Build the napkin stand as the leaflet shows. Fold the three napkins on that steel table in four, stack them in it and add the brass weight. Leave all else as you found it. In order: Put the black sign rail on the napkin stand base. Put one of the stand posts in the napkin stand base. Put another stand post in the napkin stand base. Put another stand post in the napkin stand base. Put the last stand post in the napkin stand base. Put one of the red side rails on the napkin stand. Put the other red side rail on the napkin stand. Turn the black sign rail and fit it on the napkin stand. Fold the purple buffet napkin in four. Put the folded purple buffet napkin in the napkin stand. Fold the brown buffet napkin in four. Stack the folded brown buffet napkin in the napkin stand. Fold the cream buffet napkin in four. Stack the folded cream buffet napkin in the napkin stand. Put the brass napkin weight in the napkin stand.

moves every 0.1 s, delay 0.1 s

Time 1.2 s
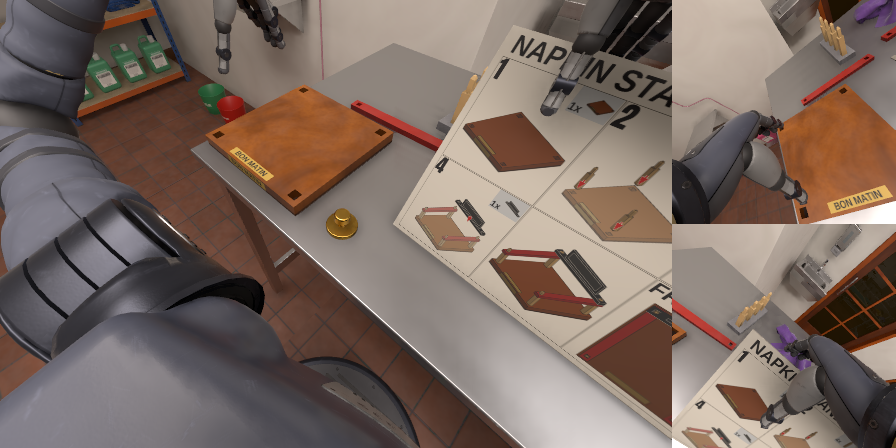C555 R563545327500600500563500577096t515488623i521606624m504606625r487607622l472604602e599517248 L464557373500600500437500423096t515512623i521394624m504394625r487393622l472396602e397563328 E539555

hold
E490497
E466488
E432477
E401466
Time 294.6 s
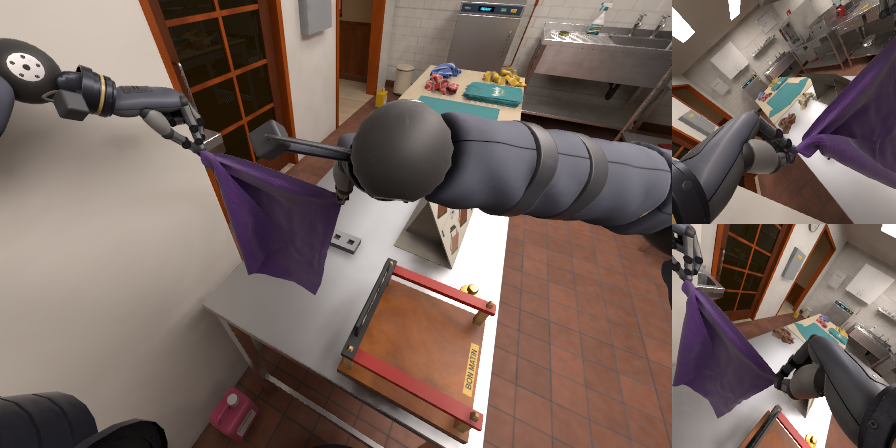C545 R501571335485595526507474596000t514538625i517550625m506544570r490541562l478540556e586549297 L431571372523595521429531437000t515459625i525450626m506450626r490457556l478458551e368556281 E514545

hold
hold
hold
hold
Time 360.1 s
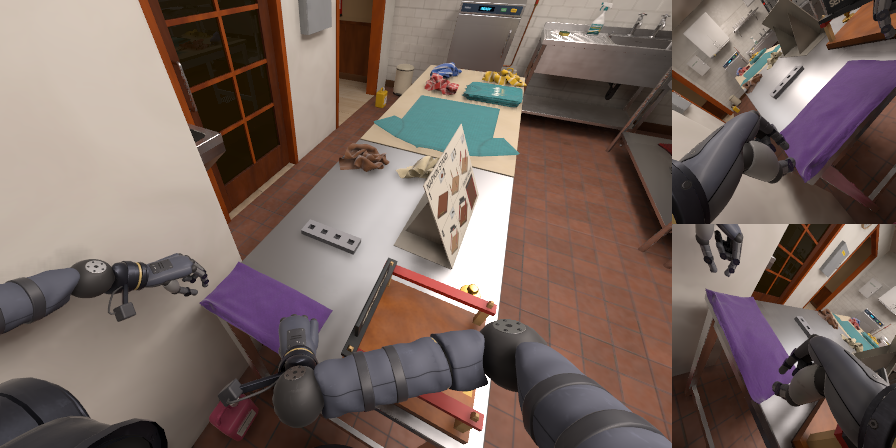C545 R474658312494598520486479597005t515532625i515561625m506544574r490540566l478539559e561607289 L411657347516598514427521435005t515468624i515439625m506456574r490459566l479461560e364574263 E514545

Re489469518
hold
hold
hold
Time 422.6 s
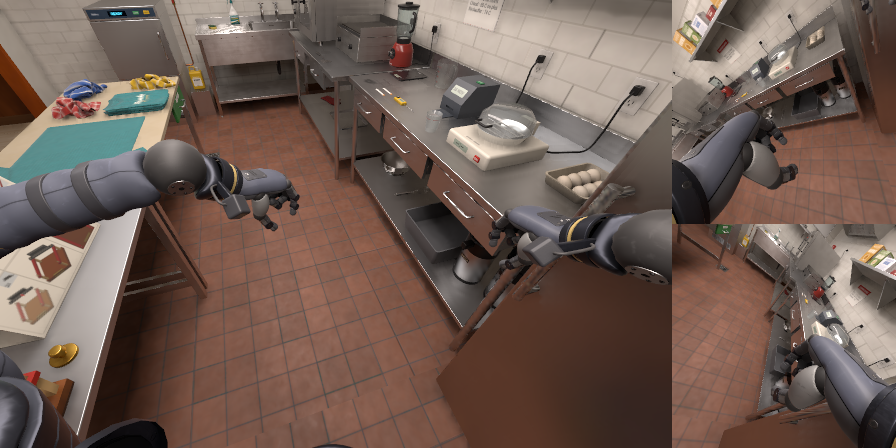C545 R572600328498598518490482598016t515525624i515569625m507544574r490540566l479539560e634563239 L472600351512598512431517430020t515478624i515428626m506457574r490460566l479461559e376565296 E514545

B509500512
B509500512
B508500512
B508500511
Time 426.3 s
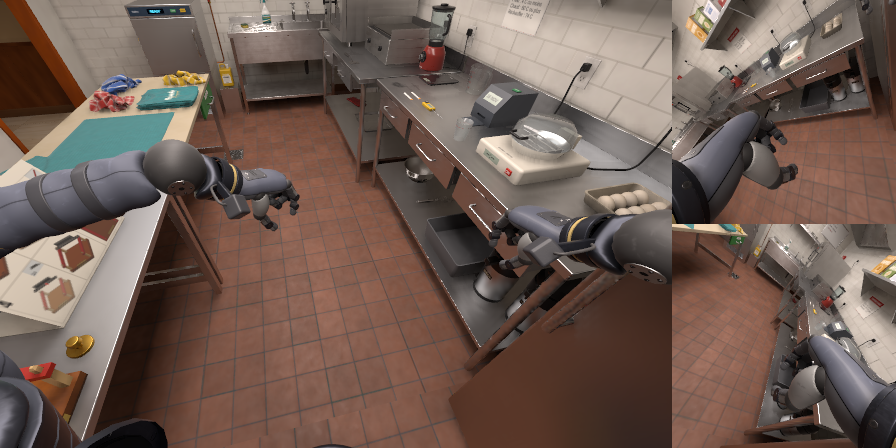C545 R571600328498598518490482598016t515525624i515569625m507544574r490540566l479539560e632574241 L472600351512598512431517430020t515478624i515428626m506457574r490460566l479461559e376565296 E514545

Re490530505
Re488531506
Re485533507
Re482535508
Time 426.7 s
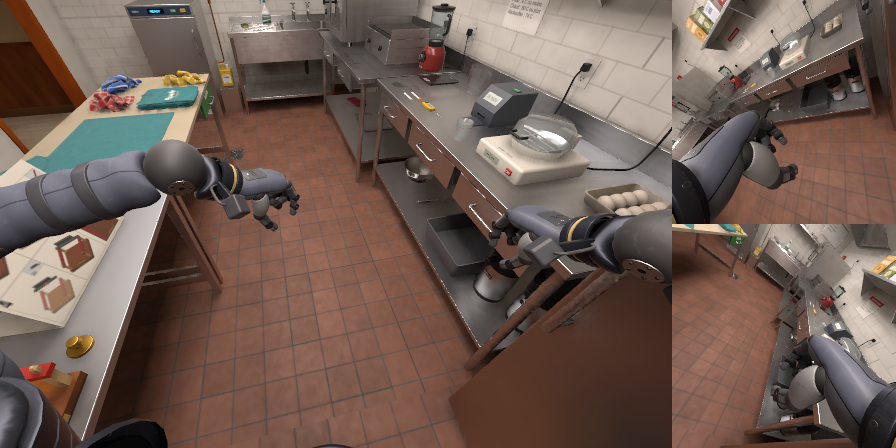C545 R572600328498598518490482598016t515525624i515569625m507544574r490540566l479539560e628587243 L472600351512598512431517430020t515478624i515428626m506457574r490460566l479461559e376565296 E514545

Re479535509
Re476536510
Re472536511
Re468535513
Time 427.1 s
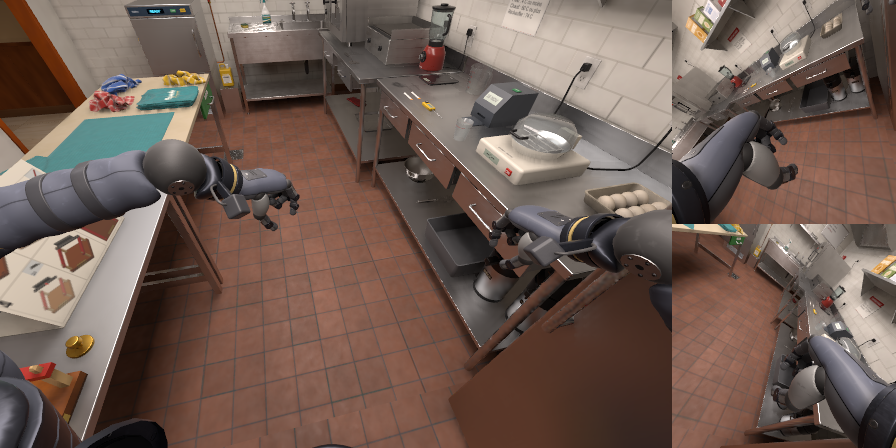C545 R572600328498598518490482598016t515525624i515569625m507544574r490540566l479539560e620602246 L472600351512598512431517430020t515478624i515428626m506457574r490460566l479461559e376565296 E514545

Re465532514
Re462530515
Re460527515
Re458523516
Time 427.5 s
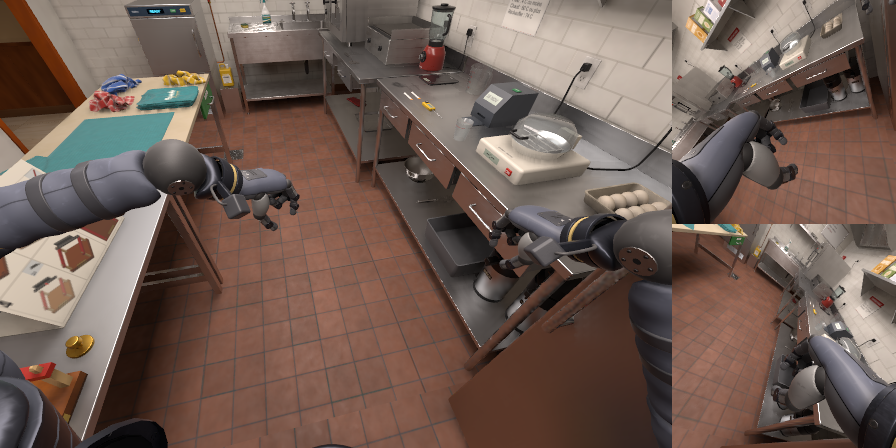C545 R572600328497598518490482598016t515525624i515569625m507544574r490540566l479539560e605617252 L472600351512598512431517430020t515478624i515428626m506457574r490460566l479461559e376565296 E514545

Re457519516
Re469512512
hold
hold
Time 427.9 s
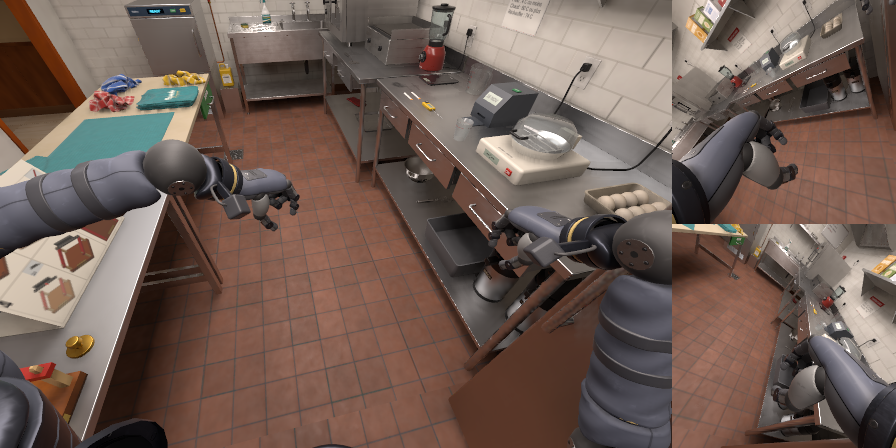C545 R572600328497598518490482598016t515525624i515569625m507544574r490540566l479539560e588625258 L472600351512598512431517430020t515478624i515428626m506457574r490460566l479461559e376565296 E514545

hold
hold
hold
B503500507
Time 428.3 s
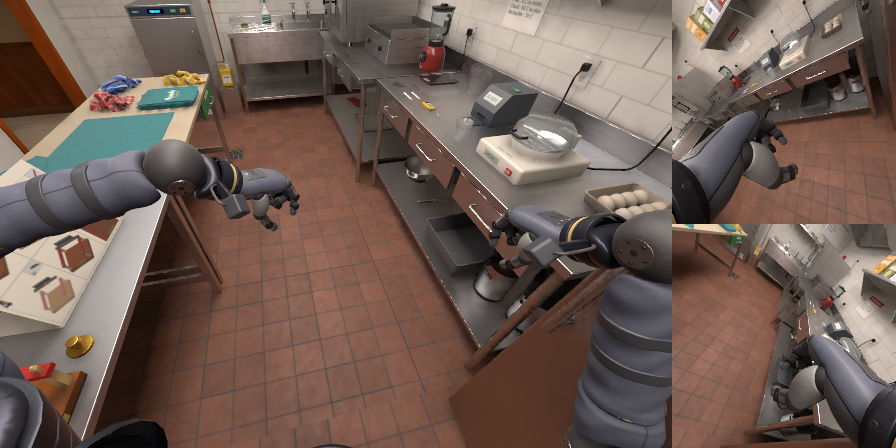C545 R572600328498598518490482598016t515525624i515569625m507544574r490540566l479539560e587625258 L472600351512598512431517430020t515478624i515428626m506457574r490460566l479461559e376565296 E514545

B510500521
B518501536
R498501504 L498502503 B524501548
B529501557
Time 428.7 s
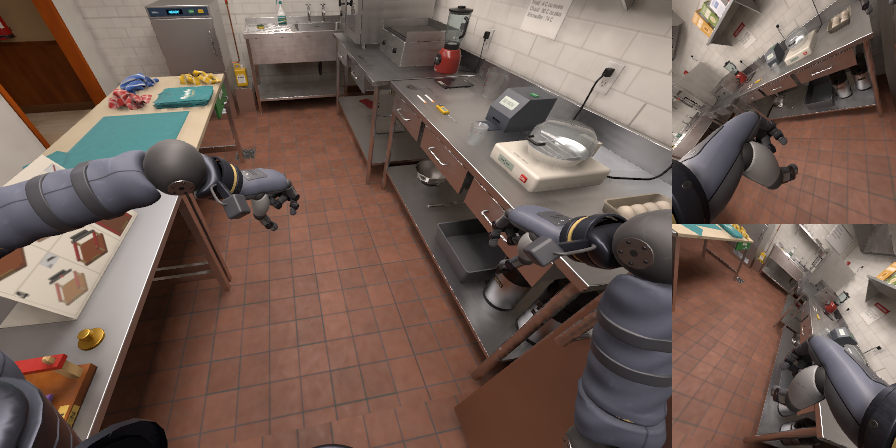C545 R572600329498598518490482598016t515525624i515569625m507544574r490540566l479539560e587625263 L472600352512598513431518430020t515478624i515428626m506457574r490460566l479461559e374565296 E514545

B533502564
B535502570
L499499499 B534502569
B532502565
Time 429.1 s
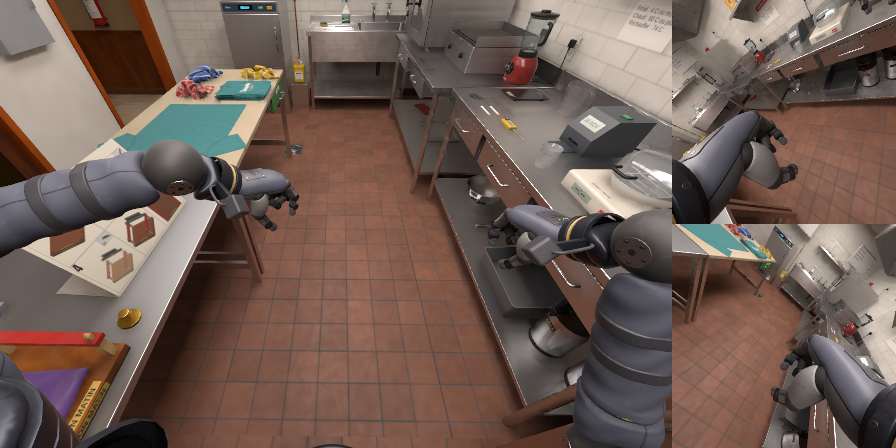C545 R571600329498598518490482598016t515525624i515569625m507544574r490540566l479539560e587625263 L471600351512598512431517430020t515478624i515428626m506457574r490460566l479461559e374565295 E514545

B528502559
B523501548
B517501534
R501499497 L502499498 B510500519
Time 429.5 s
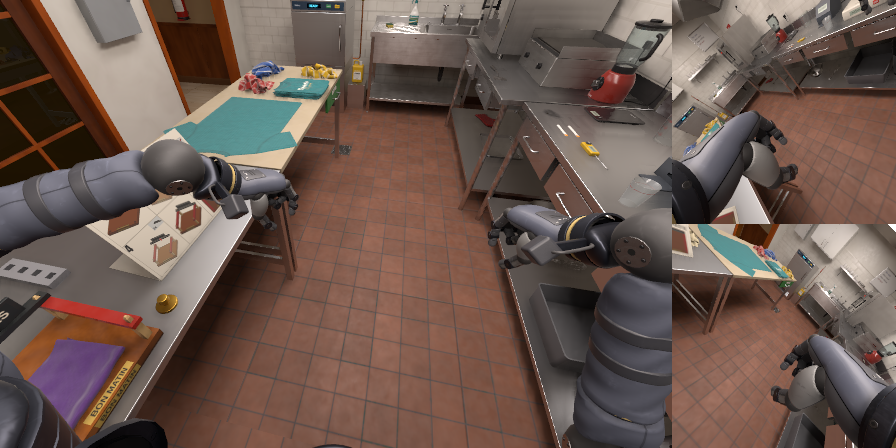C545 R571600328498598517490483598016t515525624i515569625m507544574r490540566l479539560e588625258 L471600351512598512431517430020t515478624i515428626m506457574r490460566l479461559e376565295 E514545

hold
R502499497 L502499498 B503500502
B507500502
B513500502
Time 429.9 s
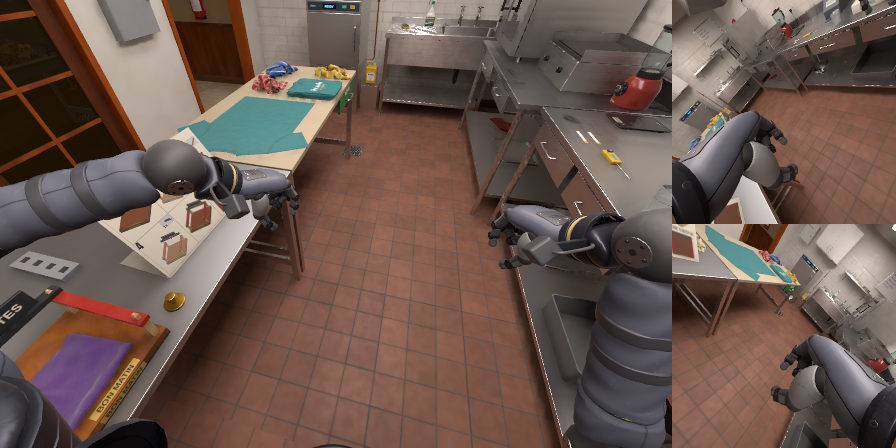C545 R571600328498598518490482598016t515525624i515569625m507544574r490540566l479539560e588625259 L472600351512598512431517430020t515478624i515428626m506457574r490460566l479461559e376565296 E514545

B518500500
B523500499
B527500499
B531500499
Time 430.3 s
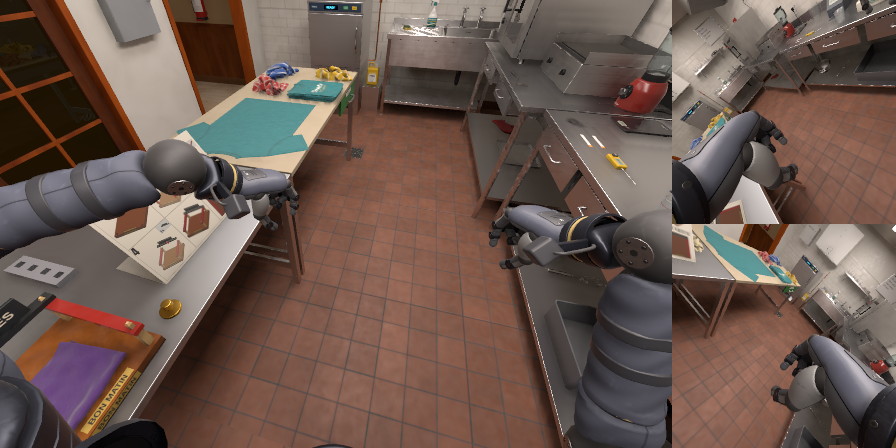C545 R572600328498598518490482598016t515525624i515569625m507544574r490540566l479539560e588625258 L472600351512598512431517430020t515478624i515428626m506457574r490460566l479461559e376565296 E514545

B535500498
B539500498
B543500499
B547500500
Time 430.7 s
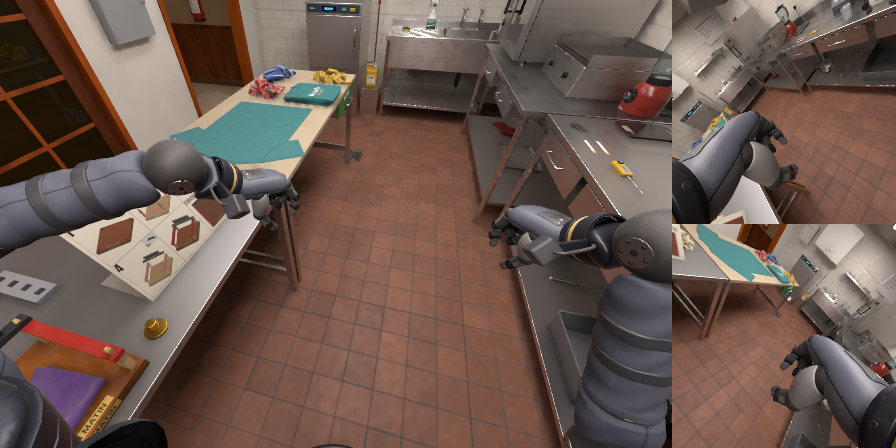C545 R572600328498598518490482598016t515525624i515569625m507544574r490540566l479539560e588625259 L472600351512598513431518430020t515478624i515428626m506457574r490460566l479461559e376565297 E514545

B551500500
B554500500
B557500500
B560500500
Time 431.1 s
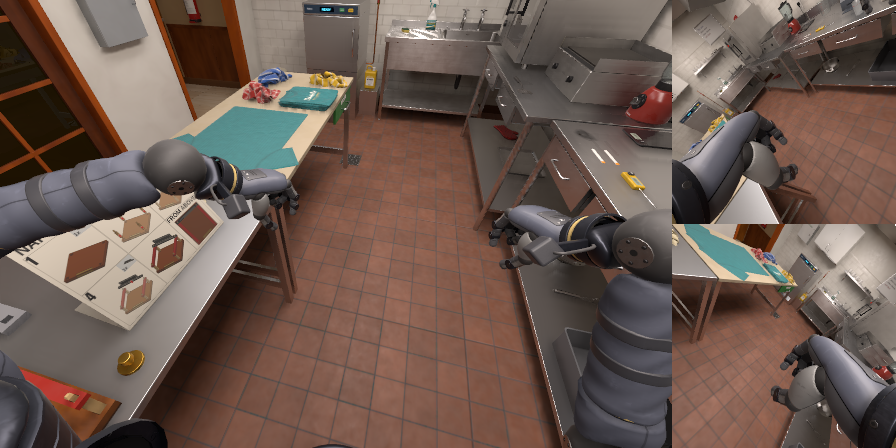C545 R572600328498598518490482598016t515525624i515569625m507544574r490540566l479539560e588625259 L472600351512598512431517430020t515478624i515428626m506457574r490460566l479461559e376565297 E514545

B563500500
B566500500
B568500500
B570500500
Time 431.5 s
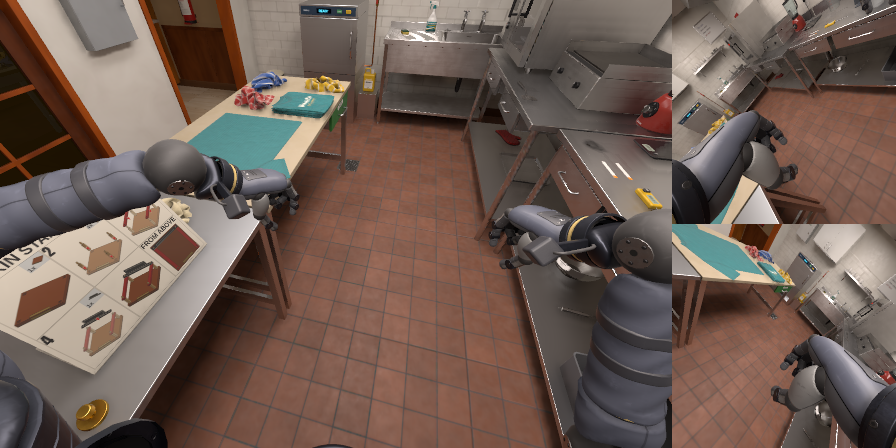C545 R572600328498598518490482598016t515525624i515569625m507544574r490540566l479539560e588625259 L472600351512598512431517430020t515478624i515428626m506457574r490460566l479461559e376565296 E514545

B571500500
B572500500
B573500500
B575500500
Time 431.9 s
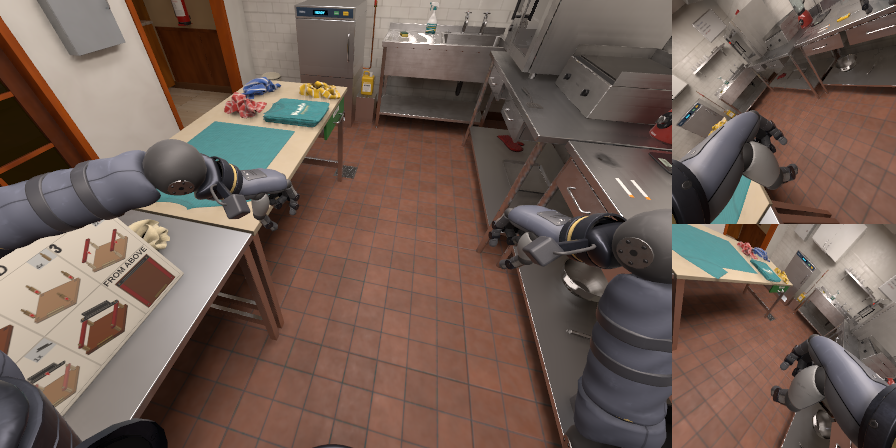C545 R572600328498598518490482598016t515525624i515569625m507544574r490540566l479539560e588625259 L472600351512598512431517430020t515478624i515428626m506457574r490460566l479461559e376565296 E514545

B575500500
B575500500
B575500500
B575500500
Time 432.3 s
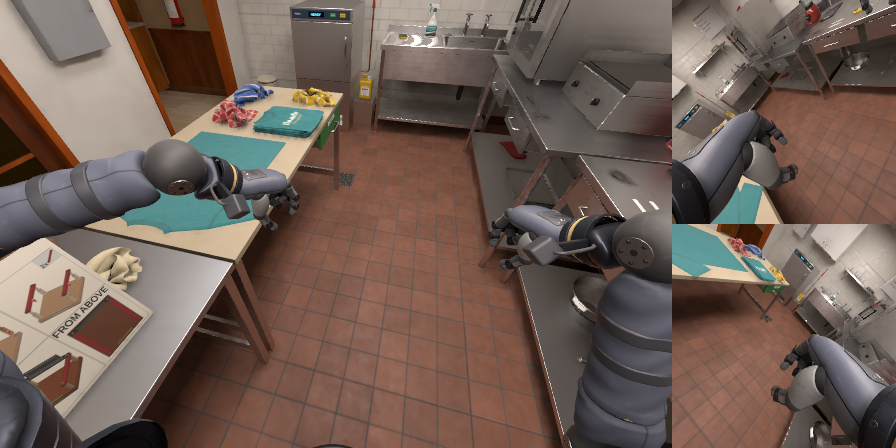C545 R572600328498598518490482598016t515525624i515569625m507544574r490540566l479539560e588625258 L472600351512598512431517430020t515478624i515428626m506457574r490460566l479461559e376565296 E514545

B574500500
B573500500
B572500500
B571500500
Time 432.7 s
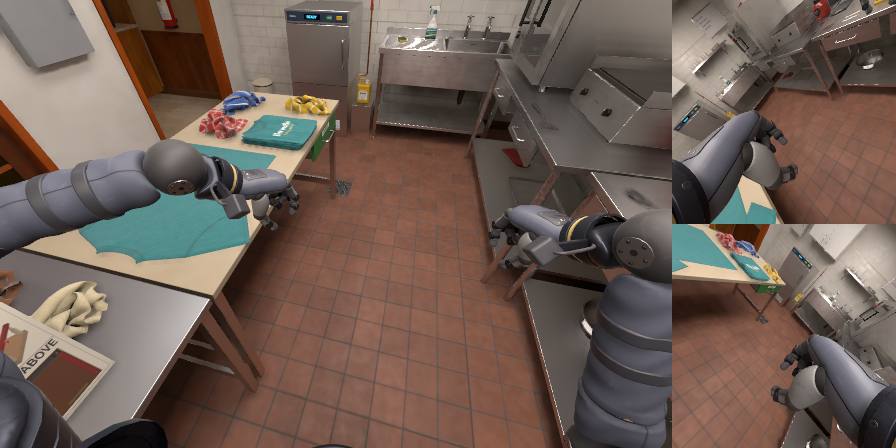C545 R572600328498598518490482598016t515525624i515569625m507544574r490540566l479539560e588625258 L472600351512598512431517430020t515478624i515428626m506457574r490460566l479461559e376565296 E514545

B569500500
B566500500
B564500500
B562500500
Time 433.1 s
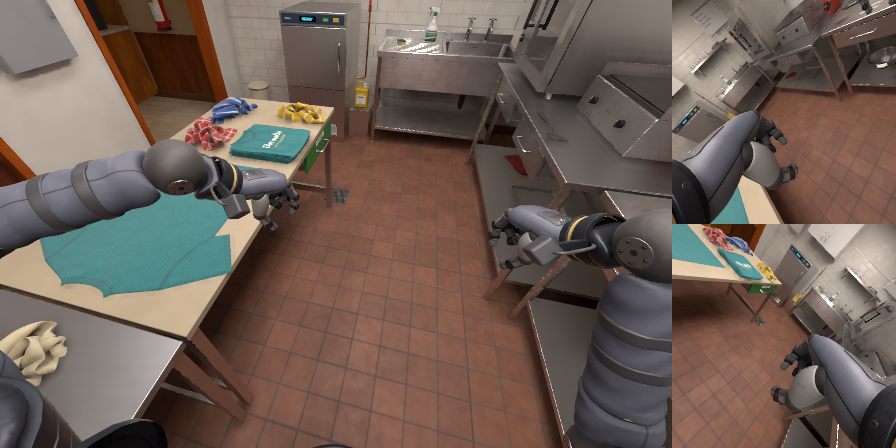C545 R571600328498598517490482598016t515525624i515569625m507544574r490540566l479539560e588625258 L472600351512599512431517430020t515478624i515428626m506457574r490460566l479461559e376565296 E514545

R500500499 B559500500
B556500500
B553500500
B549500500
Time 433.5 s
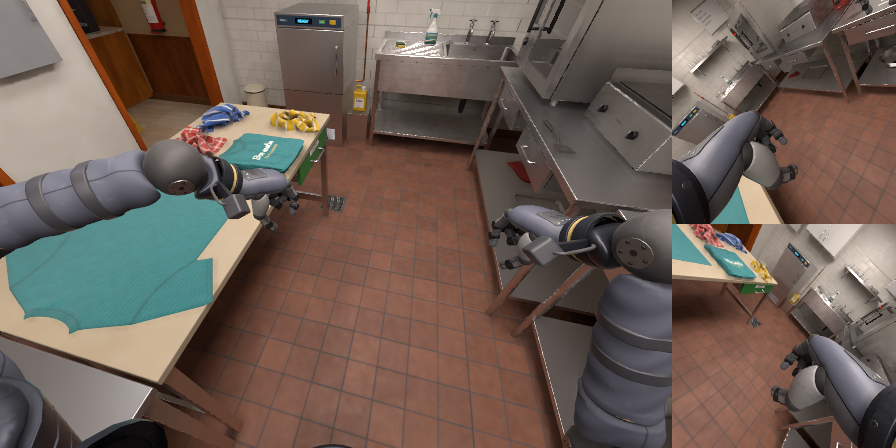C545 R572600328498598518490482598016t515525624i515569625m507544574r490540566l479539560e588625261 L472600351512599512431517430020t515478624i515428626m506457574r490460566l479461559e376565299 E514545

B545499500
B542499500
B538500501
B533500502
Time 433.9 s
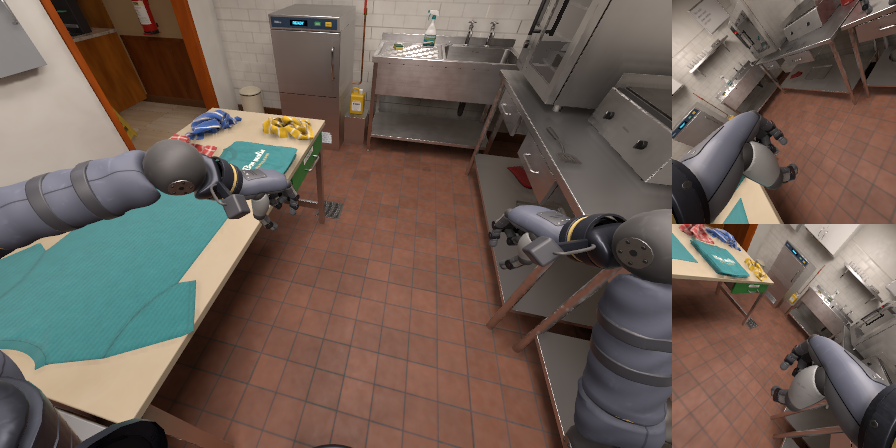C545 R572600328498598517490482598016t515525624i515569625m507544574r490540566l479539560e588625260 L472600351512598512431517430020t515478624i515428626m506457574r490460566l479461559e376565298 E514545

B529500500
B525500500
B521500500
B516500500
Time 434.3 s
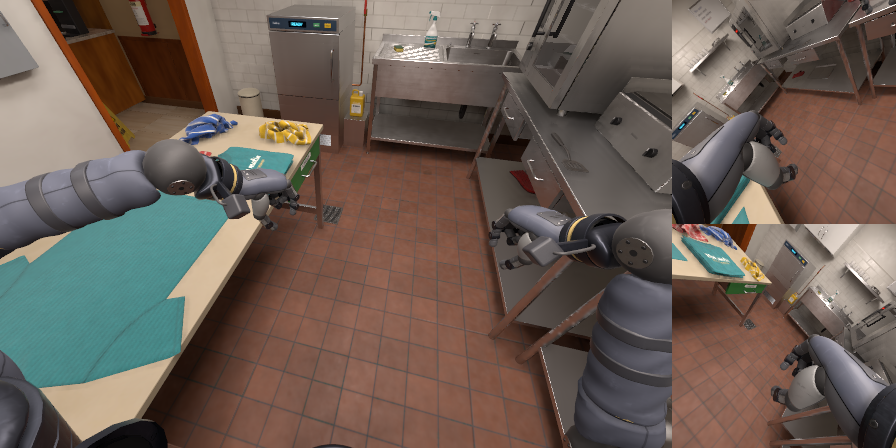C545 R572600328498598517490482598016t515525624i515569625m507544574r490540566l479539560e588625258 L472600351512599512431517430020t515478624i515428626m506457574r490460566l479461559e376565296 E514545

B511500500
B506500500
B502500501
B501500504
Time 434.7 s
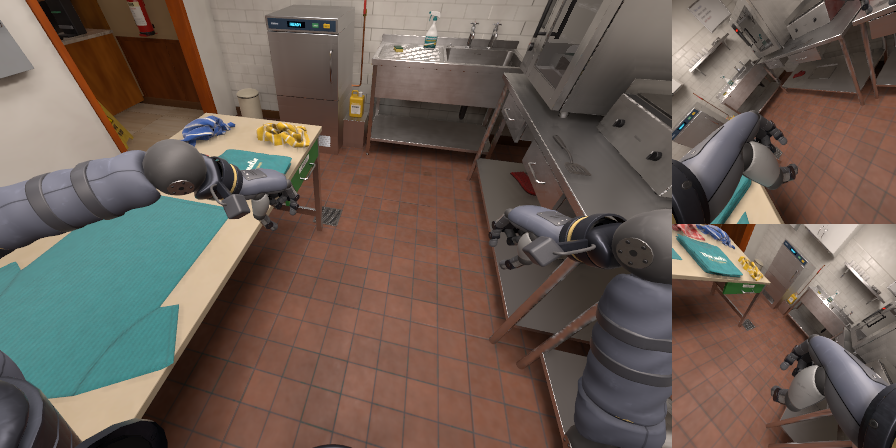C545 R572600328498598517490482598016t515525624i515569625m507544574r490540566l479539560e588625258 L472600351512599512431517430020t515478624i515428626m506457574r490460566l479461559e376565296 E514545

B502500509
B503500514
B504500519
B505500524
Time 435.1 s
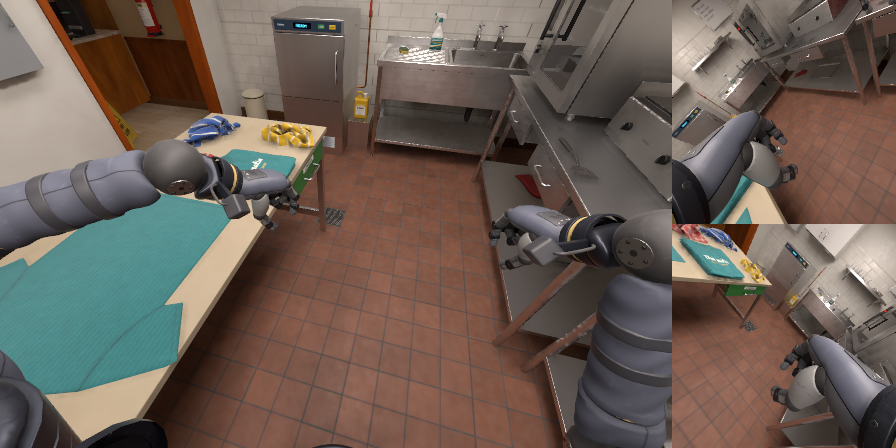C545 R572600328498598518490482598016t515525624i515569625m507544574r490540566l479539560e588625259 L472600351512598512431517430020t515478624i515428626m506457574r490460566l479461559e376565297 E514545

B506500530
R499499500 L499500499 B506500534
B507500539
L499500500 B509500543
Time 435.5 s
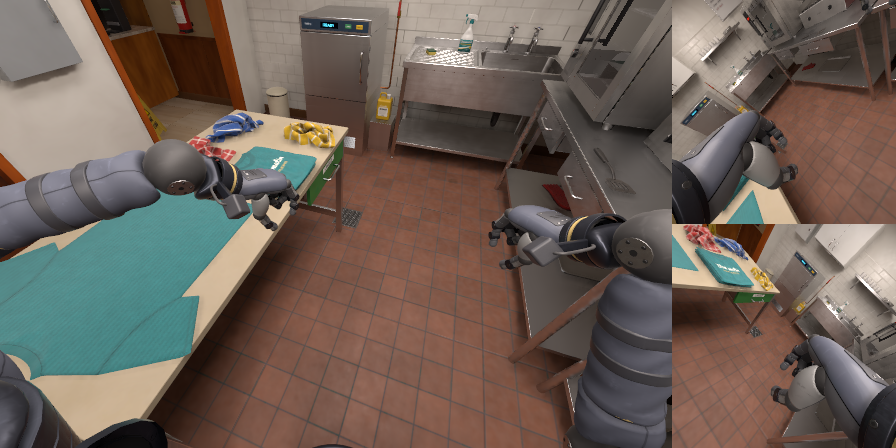C545 R571600328498598518490482598016t515525624i515569625m507544574r490540566l479539560e588625259 L472600351512598512431517430020t515478624i515428626m506457574r490460566l479461559e375565296 E514545

B510500548
B511500553
B512500557
R499500500 B512500560
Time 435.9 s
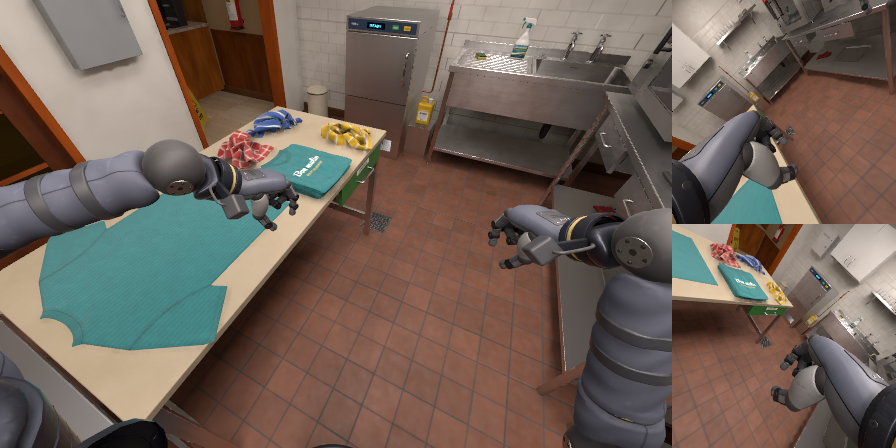C545 R571600328498598518490482598016t515525624i515569625m507544574r490540566l479539560e587625259 L471600351512598512431517430020t515478624i515428626m506457574r490460566l479461559e375565296 E514545

B513500564
B514501568
B514501572
L499500500 B515501574
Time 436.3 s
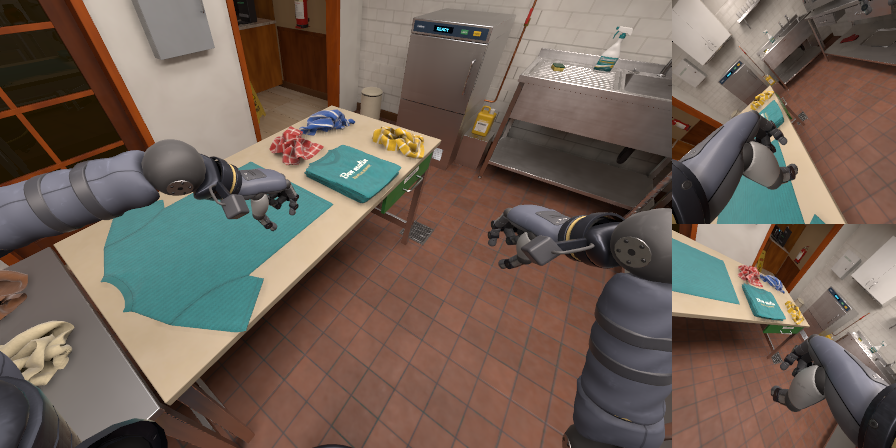C545 R571600329498598518490482598016t515525624i515569625m507544574r490540566l479539560e588625259 L471600351512598512431517430020t515478624i515428626m506457574r490460566l479461559e375565296 E514545

B516501576
B516501579
R499500500 B516501582
B517501583
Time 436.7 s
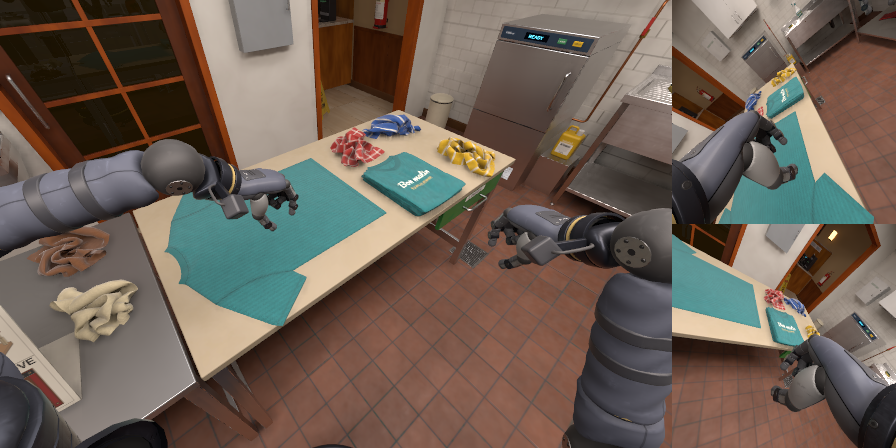C545 R571600329498598518490482598016t515525624i515569625m507544574r490540566l479539560e587625259 L471600351512598512431517430020t515478624i515428626m506457574r490460566l479461559e375565296 E514545

B517501585
B517501586
B517502587
B518502588
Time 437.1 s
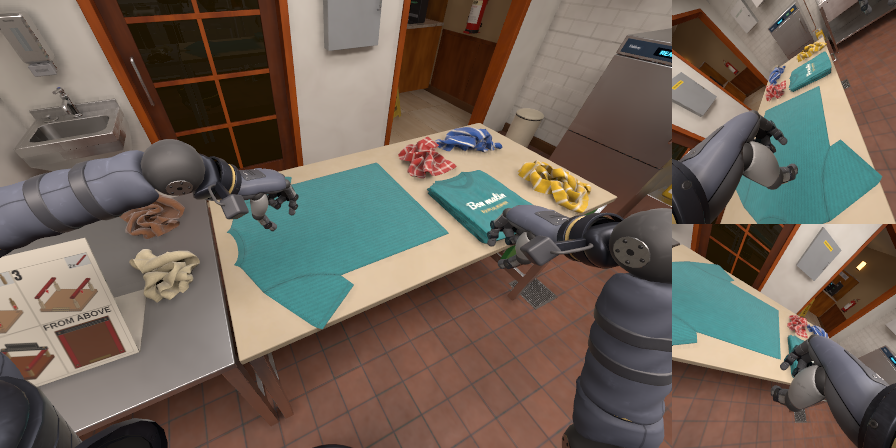C545 R571600329498598518490482598016t515525624i515569625m507544574r490540566l479539560e587625259 L471600351512598512431517430020t515478624i515428626m506457574r490460566l479461559e375565296 E514545

B518502588
B518502587
B518502586
B517502585
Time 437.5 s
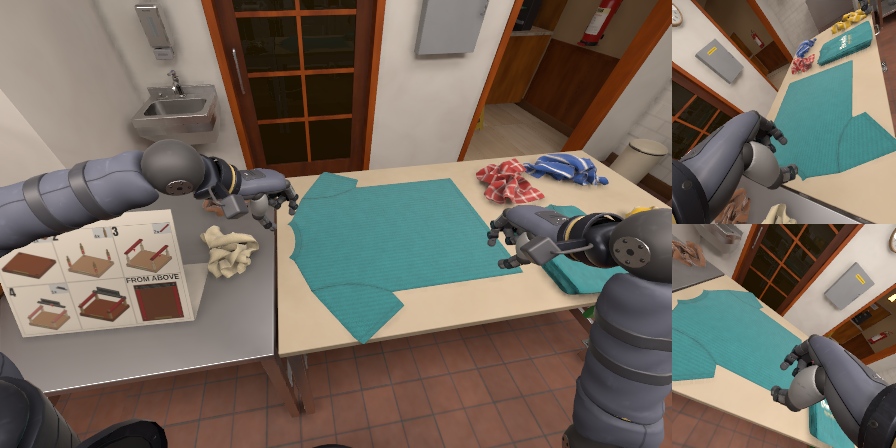C545 R571600329498598517490482598016t515525624i515569625m507544574r490540566l479539560e587625259 L471600351512598512431517430020t515478624i515428626m506457574r490460566l479461559e375565296 E514545

B517502583
B517502582
B517502580
B516502578
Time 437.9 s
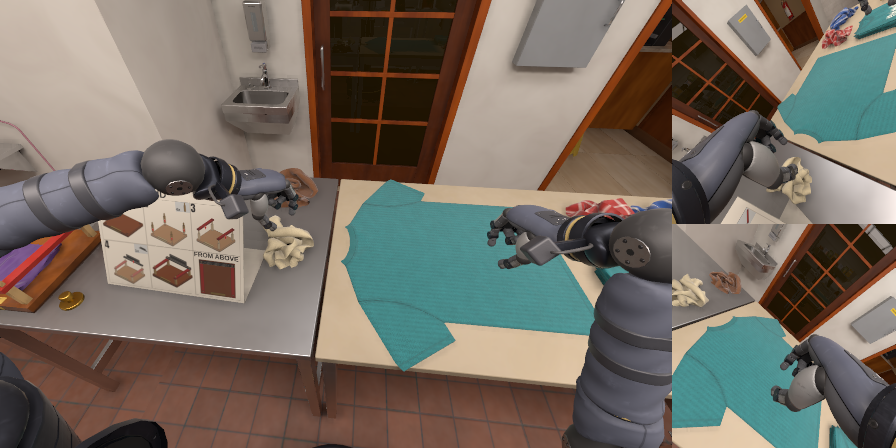C545 R571600329498598518490482598016t515525624i515569625m507544574r490540566l479539560e588625259 L471600351512598512431517430020t515478624i515428626m506457574r490460566l479461559e375565296 E514545

B515502575
B515502573
B514502570
B514501567
